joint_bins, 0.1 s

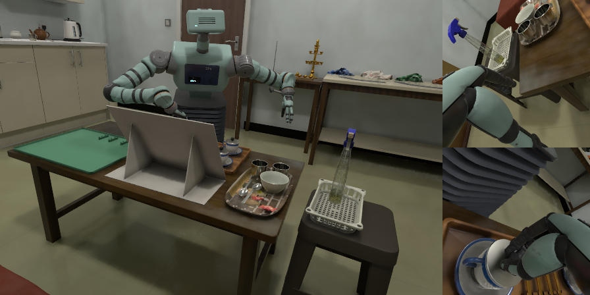R joints 60 58 -43 122 120 -90 -29, 418 -109 84, -3 1 -100, -51 86 2, 7, tips 13 30 105, 18 48 106, 3 51 105. L joints -9 63 40 134 84 -82 48, 450 420 165, 0 0 -100, -100 0 0, 81, tips 13 11 103, 18 -89 104, 3 -89 105. Torso joints 18. Base. Camera 1735 -55 497, -93 11 -36, 10 99 6

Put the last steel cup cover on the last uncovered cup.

128 128 128 128 128 128 128 40 128 126 128 128 130 128 128 130 128 128 128 128 128 128 128 128 255 128 128 128 128 128 128 128 128 128 128 128 128 128
